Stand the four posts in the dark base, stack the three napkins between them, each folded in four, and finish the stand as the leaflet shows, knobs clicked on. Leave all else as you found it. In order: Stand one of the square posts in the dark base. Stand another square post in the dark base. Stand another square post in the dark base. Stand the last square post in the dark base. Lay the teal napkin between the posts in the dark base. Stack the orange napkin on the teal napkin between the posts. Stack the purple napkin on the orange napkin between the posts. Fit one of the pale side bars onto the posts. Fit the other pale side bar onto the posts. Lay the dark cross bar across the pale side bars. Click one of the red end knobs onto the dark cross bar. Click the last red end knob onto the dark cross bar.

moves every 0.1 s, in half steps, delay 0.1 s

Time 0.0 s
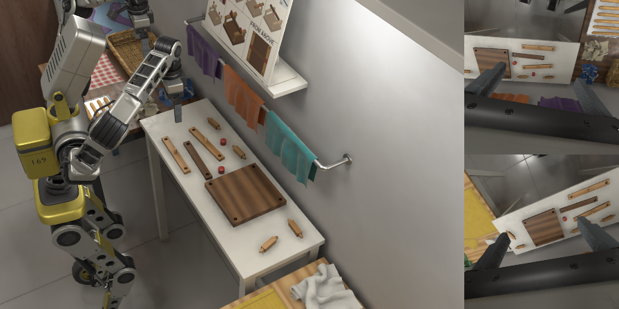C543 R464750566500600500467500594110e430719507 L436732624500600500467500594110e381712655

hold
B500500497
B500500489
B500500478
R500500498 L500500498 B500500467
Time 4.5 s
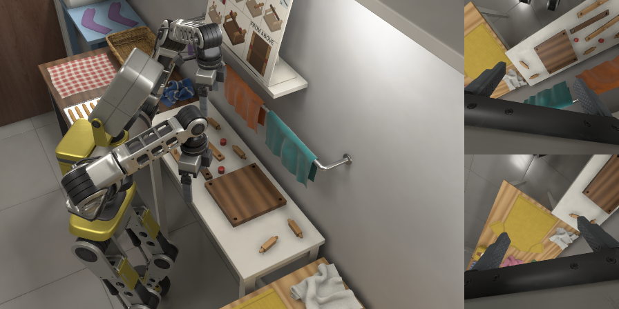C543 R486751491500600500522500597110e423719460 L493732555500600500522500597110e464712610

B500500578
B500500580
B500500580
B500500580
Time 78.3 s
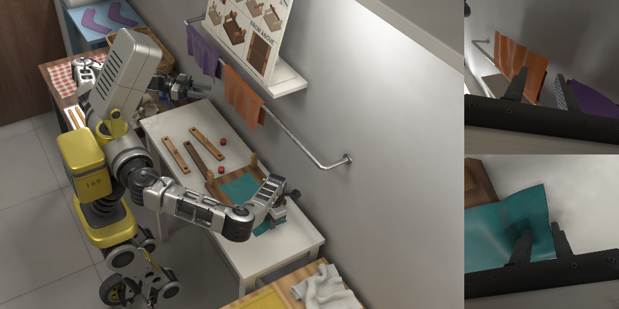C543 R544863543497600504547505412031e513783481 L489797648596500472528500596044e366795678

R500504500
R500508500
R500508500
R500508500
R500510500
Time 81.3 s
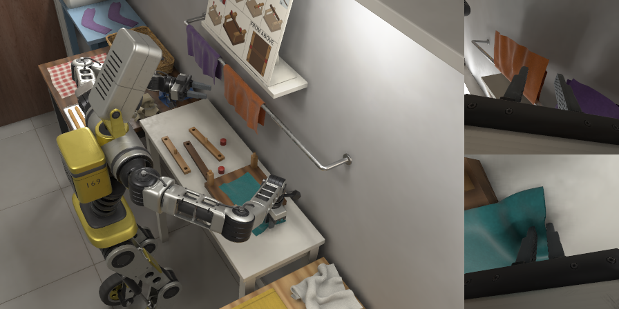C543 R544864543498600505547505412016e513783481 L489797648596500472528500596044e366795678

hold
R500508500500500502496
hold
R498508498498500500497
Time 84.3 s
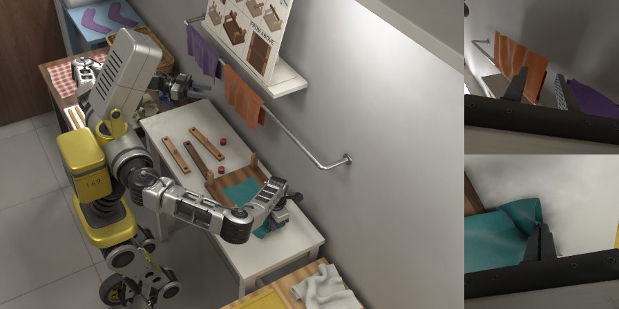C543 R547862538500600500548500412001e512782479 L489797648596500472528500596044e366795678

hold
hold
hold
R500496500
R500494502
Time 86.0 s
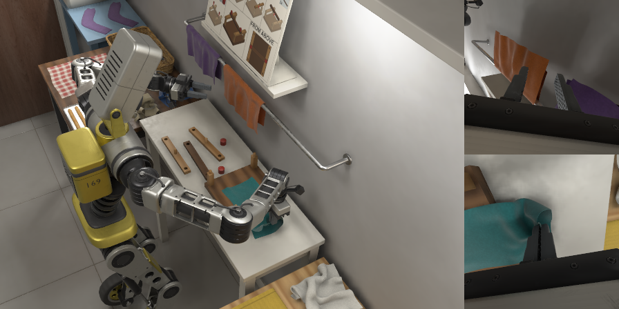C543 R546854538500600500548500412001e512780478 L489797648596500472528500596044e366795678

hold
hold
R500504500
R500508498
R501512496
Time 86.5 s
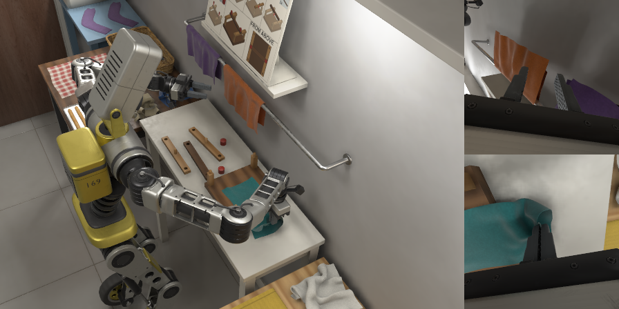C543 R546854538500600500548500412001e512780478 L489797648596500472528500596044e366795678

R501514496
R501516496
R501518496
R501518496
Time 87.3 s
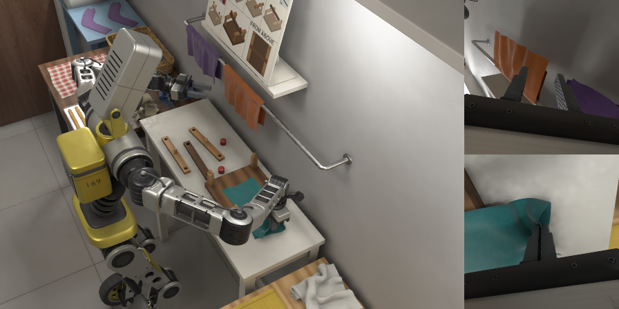C543 R547860537500600500548500412001e512782478 L489797648596500472528500596044e366795678

R500502500
hold
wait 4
R500500500500500500514
hold
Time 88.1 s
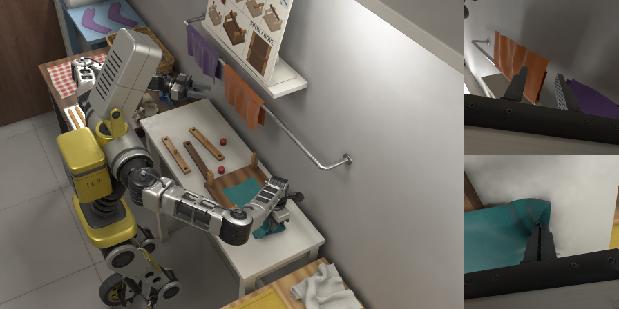C543 R547861537500600500548500412001e512782478 L489797648596500472528500596044e366795678

hold
hold
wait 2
R500498498502500498528
R500494498
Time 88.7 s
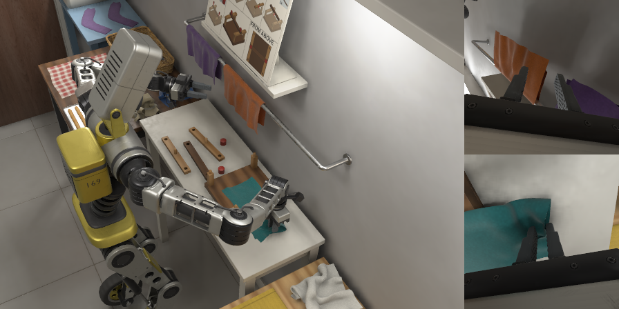C543 R547861537500600500548500412015e512782478 L489797648596500472528500596044e366795678

R502490498
R502488498
R500482500
R498478502
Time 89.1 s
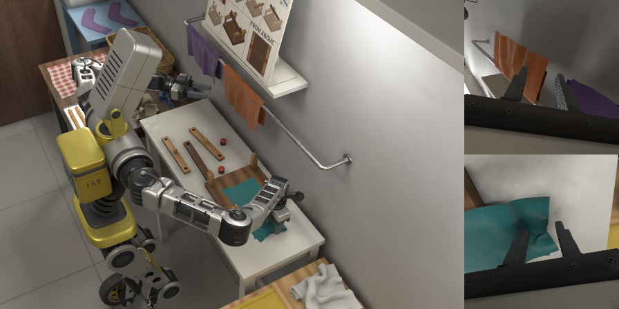C543 R547859536501600501548500412043e511782477 L489797648596500472528500596044e366795678

R497476504
R495476505
R495478505
R495484503
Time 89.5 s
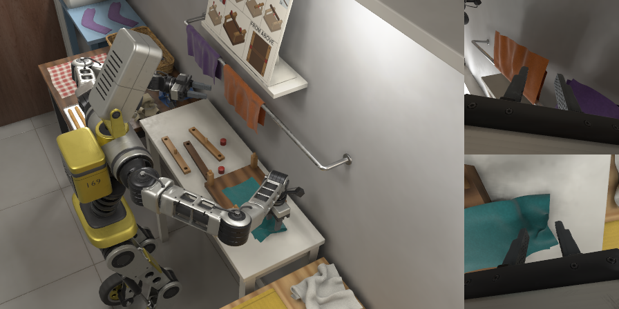C543 R546854537501600501548500412043e511780476 L489797648596500472528500596044e366795678

R498492502
hold
hold
R500498500502500502491 L501502494497498506468
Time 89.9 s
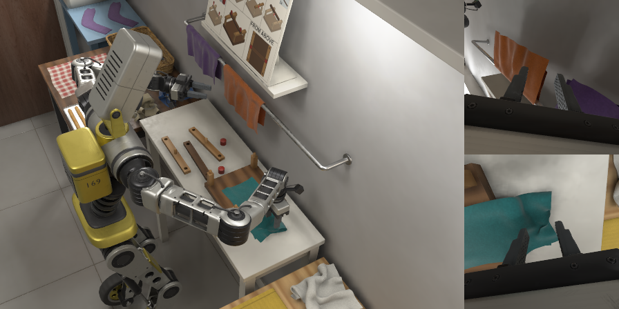C543 R546851537501600501548500412043e511780476 L489797648596500472528500596044e366795678

R500496498506500503500 L504506488496498512500
R503494494510502503491 L507510481494496515500
R503492494511500506491 L507514477491494521500
R503490494511500508500 L508518471490492525500
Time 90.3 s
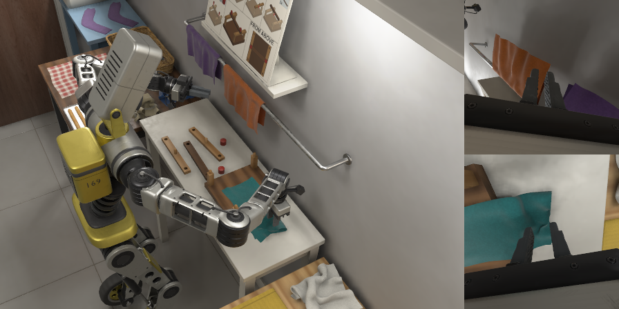C543 R546851537499600504547505412027e510780475 L490798645596507474526505596012e368792679

R501490494513500508500 L509522469490492529500
R501492494515500508500 L511526465488494531500
R503492494515500508500 L511524463488494531500
R503492494513500508500 L514526462489492531500
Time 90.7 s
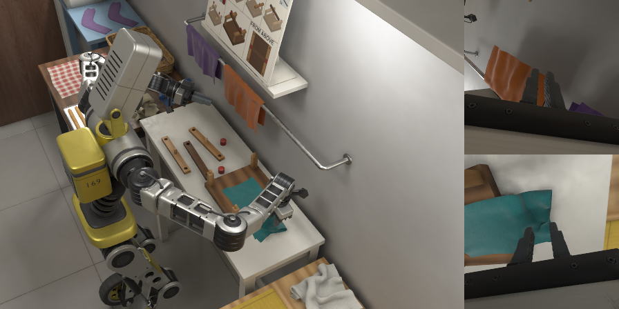C543 R546849536493599514547516413025e508780471 L492803639594524478518518597012e375790682

R501494494513500508500 L514526462490492529500
R501494494515500508500 L514526462488492529500
R501494496515500508500 L516526462488492529500e573510500
R500494498515500508500 L516528462489492531500
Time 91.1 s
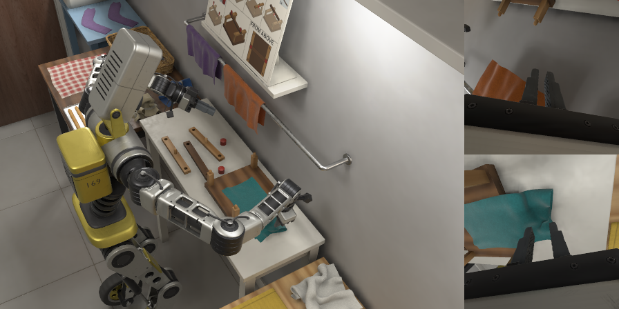C543 R547847534487596525545528415025e506781469 L495808630588543480507529595012e388795683

R500496498515500508500 L518528460489492531500
R500496498513500508500 L518528458488492529500
R500496500513500508500e500496498 L518530458488492529500
R498496502515500508500 L516530458490494529500
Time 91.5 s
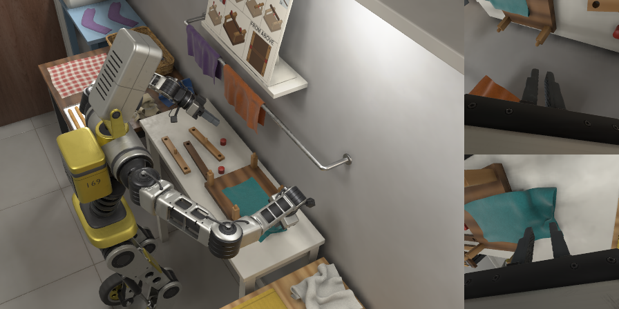C543 R547846534481592535543539419025e505782467 L499815621577560481494537593012e405797681

R498496502515500508500 L518530456494494529500
R498498500515500508500 L521530454500492530500
R498498502515500508500 L525532451504492531500
R498500502513500508500 L530534446506494531500
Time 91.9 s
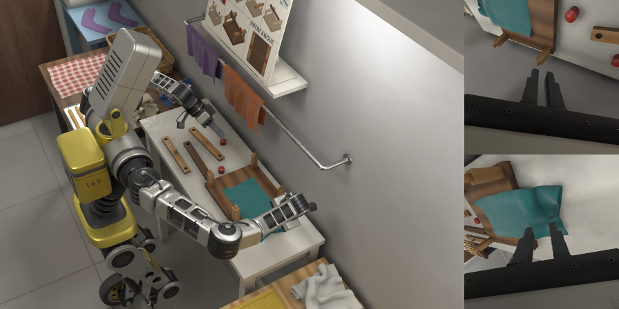C543 R546845534476586545540551424025e504782466 L503822612563575482480538590012e423798675

R498500502513500508500 L533536442508494531500
R497500504515500508500 L537538441508494531500
R497502504515500508500 L537538441506494531500
R497502504515500508500 L535538442506494531500e570488423
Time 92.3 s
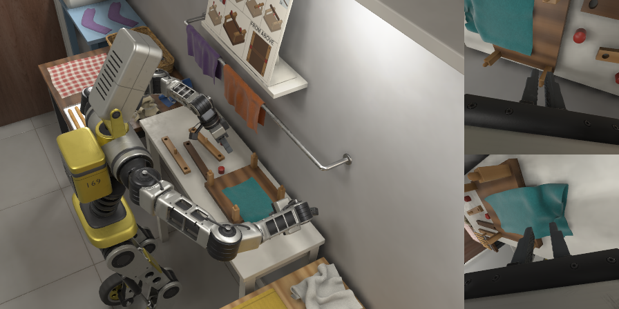C543 R546845535471579554537561430025e504783466 L510829600544589489468527591012e443797661

R497502504513500508500 L532538446506494531500
R498502502513500508500 L529538452506492529500
R498504502515500508500 L524538459508492529500
R497504504515500506500 L519536468508494529500
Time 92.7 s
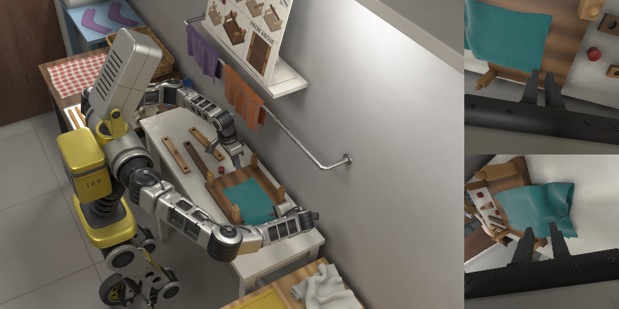C543 R545846535466571562533570437025e504785467 L517838588522597494458514590012e457795643

R499504504515500506500 L512534475506494529500
R497506504515500508500 L506534485503496521500
R497506504513500508500 L503532492503498510500
R497506504513500508500 L503532496
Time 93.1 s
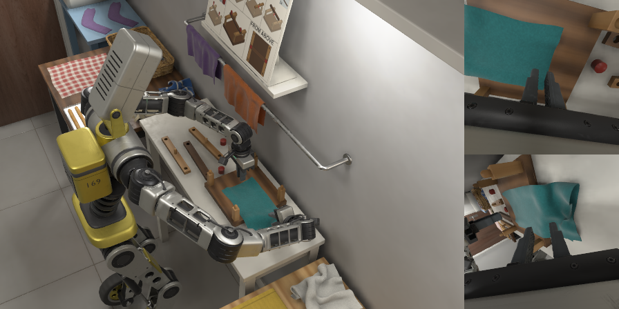C543 R545847536463561569529579446025e505788468 L520846582501600500453501588012e463795627

R497506504515500508500 L503532496
R497508504513500506500 L503530496
R498508502511500506500 L502526498
R496506501509500505500 L500520500
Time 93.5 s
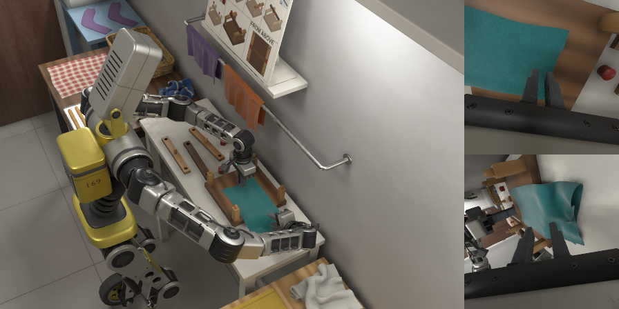C543 R545848537460552575525585454025e505791470 L520852581500600500453500588012e463798625

R498504502505500505500 L500514500
R500502500504500503500
R500500500 L500502500
hold
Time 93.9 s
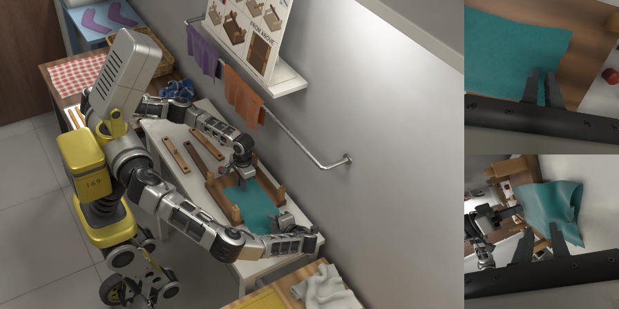C543 R544849537458547578522588459025e506793471 L520856581500600500453500588012e462800624

hold
hold
L500502500
L500506498498498502500
L500506498
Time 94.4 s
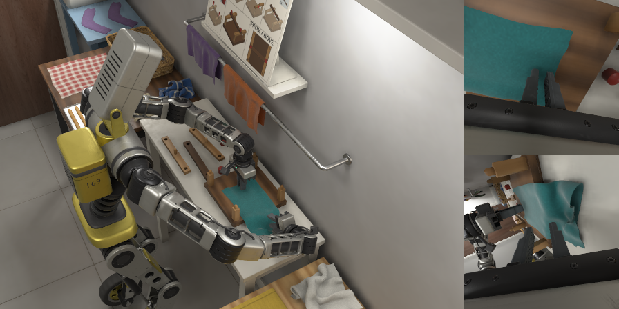C543 R544849537458547578522589459025e506793471 L520856581500600500453500588012e462800624

L500506498500500500500
hold
L500504500
L500504500
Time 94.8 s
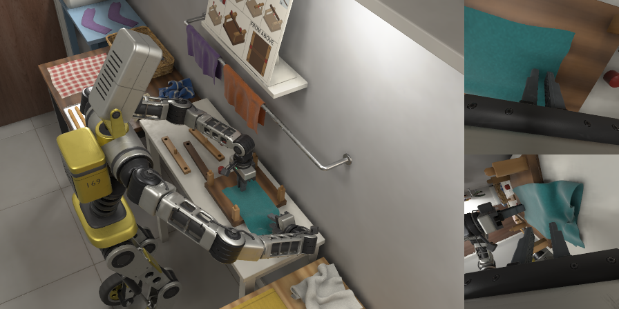C543 R544849537458547578522588459025e506793471 L520857581500600500452500588012e462800624

L500504500
L500504500
L500506500
L500508500
L500500500
hold
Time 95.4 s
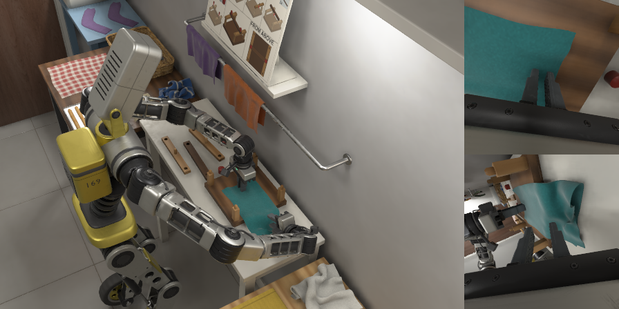C543 R544849537458547578522588459025e506793471 L520858581500600500452500588012e462800623

hold
hold
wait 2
L499502504
L497502506
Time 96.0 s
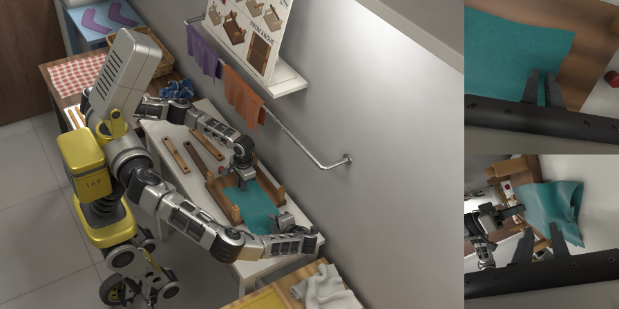C543 R544849537458547578522589459025e506793471 L520857581500600500452500588012e462800623

L495502509
L494502511
L494502511
L494502511
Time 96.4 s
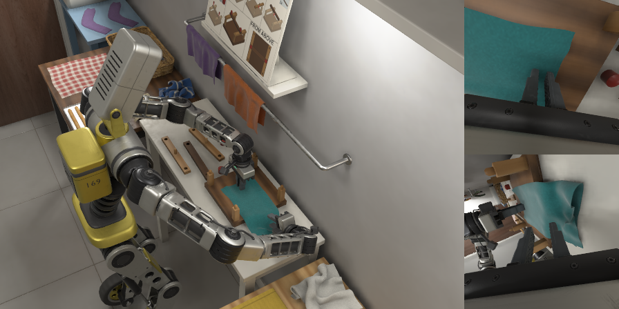C543 R544849537458547578522588459025e506793471 L519857583500600500452500588011e462801626

L494502513
L494502513
L494502513
L494502511
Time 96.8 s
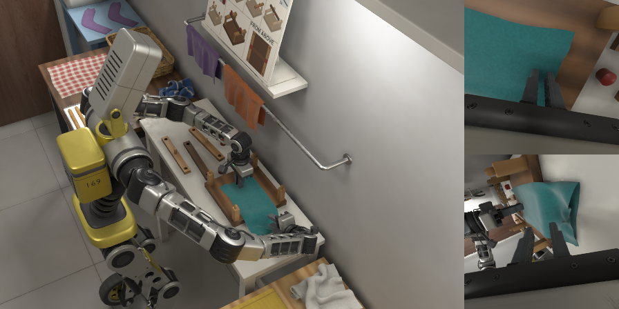C543 R544849537458547578522589459025e506793471 L518857585500600500452500588011e461801629

hold
hold
hold
L497502504
L497502508500502500500
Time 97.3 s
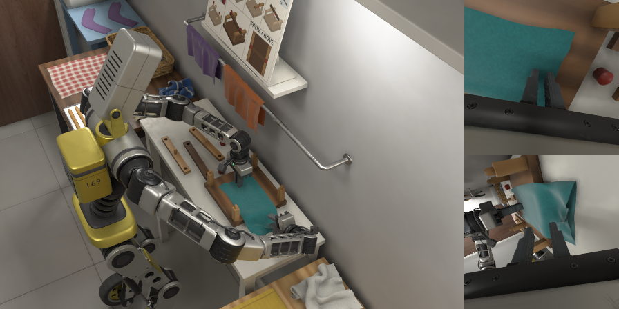C543 R544849537458547578522589459025e506793471 L517857586500600500452500588011e460802630

L497502510
L494502511
L494502515
L493502517
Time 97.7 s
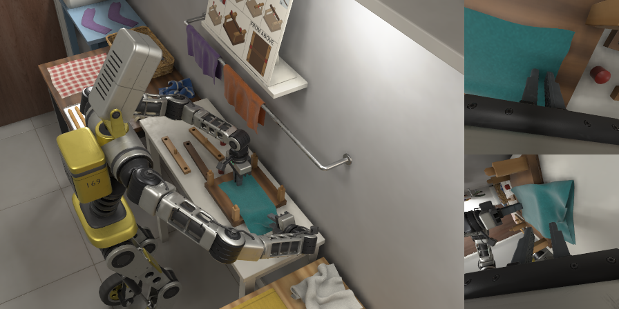C543 R544849537458547578522589459025e506793471 L517857588500600500453500588011e459802632

L494502515
L492502515
L492502515
L494502515
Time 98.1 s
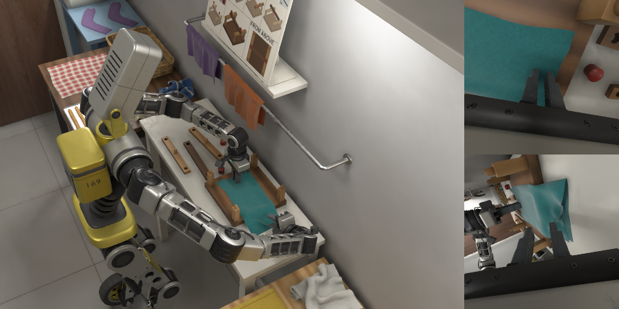C543 R544849537458547578522589459025e506793471 L515857591500600500453500588011e458803635

L494502515
L493502517
L491502517
L492502515
